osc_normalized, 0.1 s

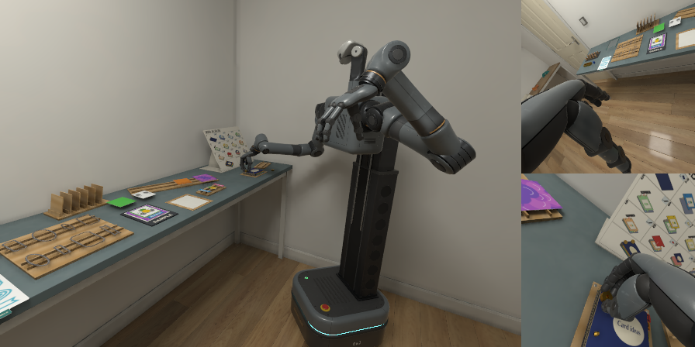R 446 -488 835, 0 2 -100, 62 -78 -1, 10, tips 11 35 123, 25 61 124, 6 61 124, -13 40 62. L 385 468 1175, 0 0 -100, -100 0 0, 96, tips 17 13 122, 29 -106 123, 6 -107 125, -18 -107 121. Base. Camera 764 1084 1257, -25 -93 -27, -97 25 3

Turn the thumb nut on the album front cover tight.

[-0.001, 0.003, 0.002, -0.003, 0.000, -0.146, 0.99, 0.000, 0.000, 0.000, 0.000, 0.000, 0.000, 0.000, 0.000, 0.000, 0.000, 0.000, -0.012, 0.000, 0.000, 0.000, 0.000, 0.000, 0.000, -1.00, 0.000, 0.000, 0.000, 0.000, 0.000, 0.000, 0.000, 0.000, 0.000, 0.000, 0.000, 0.000, 0.000, 0.000, 0.000]
